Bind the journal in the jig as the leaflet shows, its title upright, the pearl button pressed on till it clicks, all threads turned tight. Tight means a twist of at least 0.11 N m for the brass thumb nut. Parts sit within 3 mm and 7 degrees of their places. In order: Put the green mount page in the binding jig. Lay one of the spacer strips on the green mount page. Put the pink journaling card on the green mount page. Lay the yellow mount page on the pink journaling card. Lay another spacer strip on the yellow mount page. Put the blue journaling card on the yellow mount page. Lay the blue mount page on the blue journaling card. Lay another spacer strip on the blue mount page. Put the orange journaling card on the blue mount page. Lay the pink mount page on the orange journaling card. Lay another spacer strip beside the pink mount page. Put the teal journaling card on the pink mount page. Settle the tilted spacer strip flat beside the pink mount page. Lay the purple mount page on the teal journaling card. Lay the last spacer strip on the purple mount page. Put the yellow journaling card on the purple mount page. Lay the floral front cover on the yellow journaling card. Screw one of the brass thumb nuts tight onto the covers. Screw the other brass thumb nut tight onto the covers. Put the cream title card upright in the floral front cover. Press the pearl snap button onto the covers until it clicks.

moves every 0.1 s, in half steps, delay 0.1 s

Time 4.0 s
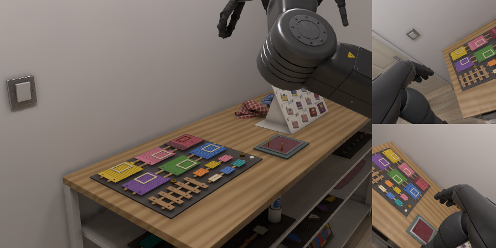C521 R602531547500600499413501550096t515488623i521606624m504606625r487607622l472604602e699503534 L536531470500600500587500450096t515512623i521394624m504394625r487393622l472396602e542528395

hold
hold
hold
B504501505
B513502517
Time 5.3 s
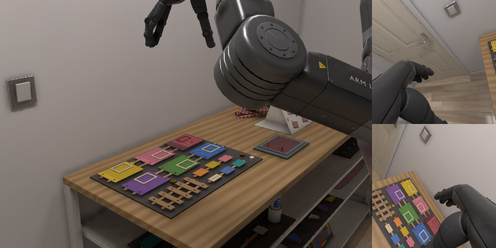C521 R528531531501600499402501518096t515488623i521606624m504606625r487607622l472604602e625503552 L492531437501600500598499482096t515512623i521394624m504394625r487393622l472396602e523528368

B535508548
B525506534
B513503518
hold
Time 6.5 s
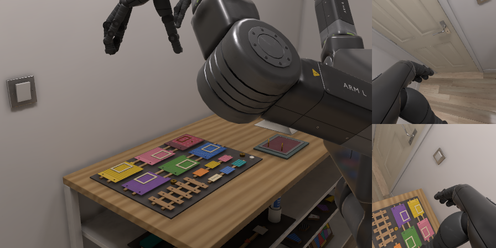C521 R508531521501600499400501508096t515488623i521606624m504606625r487607622l472604602e601503552 L481531424501600500600499492096t515512623i521394624m504394625r487393622l472396602e519528358

hold
Rr500498500
Ri501500500m501500500r500475500l501490505
Ri502500500m502500500r501445484l504460505
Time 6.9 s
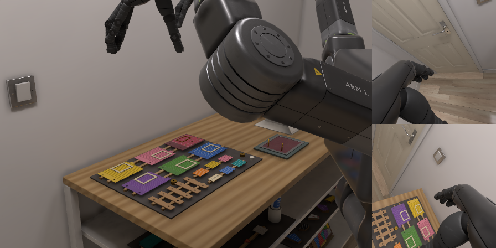C521 R508531522500600499400500508096t515488623i522605624m505606625r487589622l472597606e601503552 L482531424500600500600500492096t515512623i521394624m504394625r487393622l472396602e519528359

Ri502500500r502442458l507438483
Rr502464447l506450456
Rl503478457
Rl500499478
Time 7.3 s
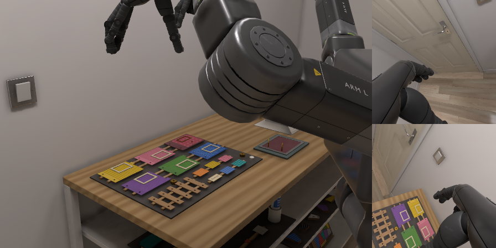C521 R508531522500600499400500508096t515488623i523606624m506606625r490540568l479538565e601503552 L482531424500600500600500492096t515512623i521394624m504394625r487393622l472396602e519528359

Rr500500496l501500494
Rl501500498
R500498500
R499500510502502501500l500500498
R499504523500504503500l500500498
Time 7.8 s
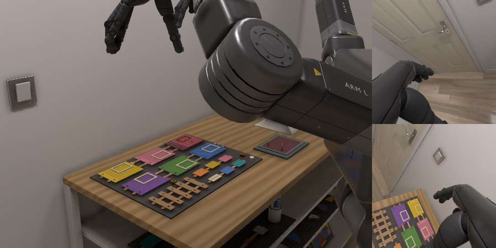C521 R508531523500600500400500508096t515488623i523606624m506606625r490540566l479539562e601503552 L482531424500600500600500492096t515512623i521394624m504394625r487393622l472396602e519528359

R500506537499504504500e506528524
R499510550500506506500l500500499e505540531
R498516560502508507500e505546534
R498522570502510507500e507554538
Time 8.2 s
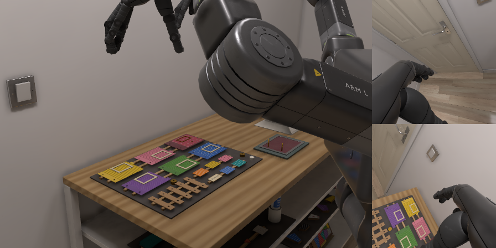C521 R507534533496600500401496512096t515488623i523606624m506606625r490540566l478539560e603511558 L482531424500600500600500492096t515512623i521394624m504394625r487393622l472396602e519528359

R497528577501512508500e507562541
R496538584501514508500e507572541
R497548588502514507500e505582539
R499558589502516507500e502590537
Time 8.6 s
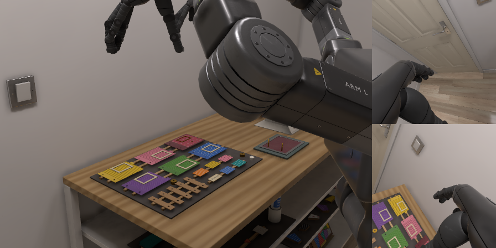C521 R506542551491600500403491521096t515488623i523606624m506606625r490540566l478539560e604526566 L482531424500600500600500492096t515512623i521394624m504394625r487393622l472396602e519528358

R498568591500518506500e502600534
R497580585502518504500e499610528
R497590580502518504500
R493598571500518503500
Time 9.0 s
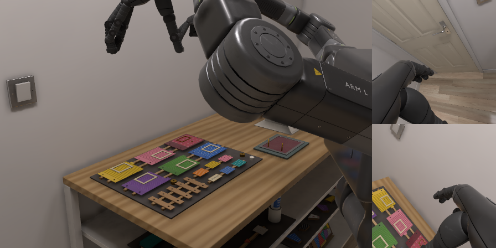C521 R505559570487599501407487534096t515488623i523606624m506606625r490540566l478539560e603548573 L482531424500600500600500492096t515512623i521394624m504394625r487393622l472396602e519528358

R493606560500520500500
R492612549501520498500e481622494
R491614535501518498500e479624484
R489616522500516497500e477622475
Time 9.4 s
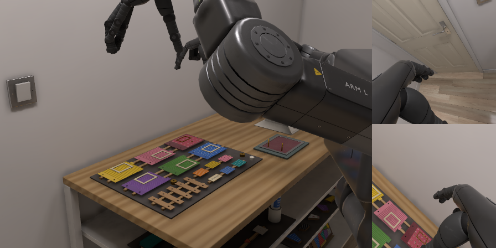C521 R502585582488599502413488547096t515488623i523606624m506606625r490540566l478539560e600573572 L482531424500600500600500492096t515512623i521394624m504394625r487393622l472396602e519528358

R486616509500516497500e476616466
R486610495500514497500e472608459
R485604484500512494500e470600452
R484596473500512494500e468592445
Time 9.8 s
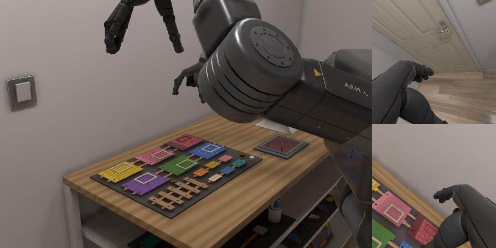C521 R500606581490600502417491555096t515488623i523606624m506606625r490540566l478539560e594597563 L482531424500600500600500492096t515512623i521394624m504394625r487393622l472396602e519528358

R482586466500510494500e469582444
R483580461500508494500e471574442
R484570457501508496500e473564442
R486558456501506496500e476554445
